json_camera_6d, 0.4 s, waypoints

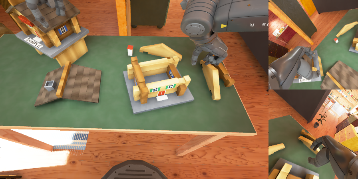R 249 -106 495, -1 48 88, 98 -15 9, 32, tips 15 23 125, 24 70 125, 7 70 126, -10 41 65, -21 40 59. L -246 -219 398, 1 56 83, -31 79 -53, 54, tips 15 -12 125, 24 -81 126, 7 -81 126, -10 -41 66, -21 -39 60. Base. Camera 459, 0 -55 -83
{"right": {"position": [0.249, -0.106, 0.495], "rotation": [-0.181, -0.862, 0.474, 0.984, -0.155, 0.094], "gripper": 0.032, "thumb": [0.015, 0.023, 0.125], "index": [0.024, 0.070, 0.125], "middle": [0.007, 0.070, 0.126], "ring": [-0.010, 0.041, 0.065], "little": [-0.021, 0.040, 0.059]}, "left": {"position": [-0.246, -0.219, 0.398], "rotation": [0.950, 0.256, -0.180, -0.313, 0.791, -0.525], "gripper": 0.054, "thumb": [0.015, -0.012, 0.125], "index": [0.024, -0.081, 0.126], "middle": [0.007, -0.081, 0.126], "ring": [-0.010, -0.041, 0.066], "little": [-0.021, -0.039, 0.060]}, "base": [0.000, 0.000, 0.000]}

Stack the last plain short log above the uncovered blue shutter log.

{"right": {"position": [0.381, -0.109, 0.558], "rotation": [-0.159, -0.819, 0.551, 0.987, -0.135, 0.083], "gripper": 0.032, "thumb": [0.015, 0.023, 0.125], "index": [0.023, 0.070, 0.125], "middle": [0.007, 0.070, 0.126], "ring": [-0.010, 0.041, 0.065], "little": [-0.021, 0.039, 0.060]}, "left": {"position": [-0.246, -0.219, 0.398], "rotation": [0.950, 0.257, -0.179, -0.313, 0.791, -0.526], "gripper": 0.054, "thumb": [0.015, -0.012, 0.125], "index": [0.024, -0.081, 0.126], "middle": [0.007, -0.081, 0.126], "ring": [-0.010, -0.041, 0.066], "little": [-0.021, -0.039, 0.060]}, "base": [0.000, 0.000, 0.000]}
